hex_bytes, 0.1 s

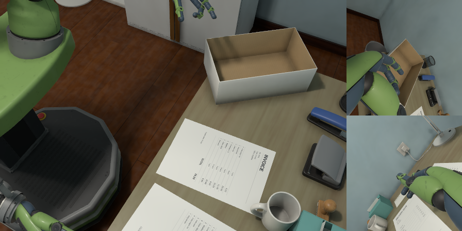R -174 700 229, 93 23 29, 26 13 -96, 0, tips 54 104 113, 23 92 144, 6 92 144. L 58 639 774, 48 34 -81, -68 -43 -59, 95, tips 15 28 141, 18 -110 144, 4 -54 122. Camera 909, -1 82 57, 100 2 0

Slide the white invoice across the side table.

800800800800800800FFF800800800800800800800800800800800800800800800478800800800800800800800800800
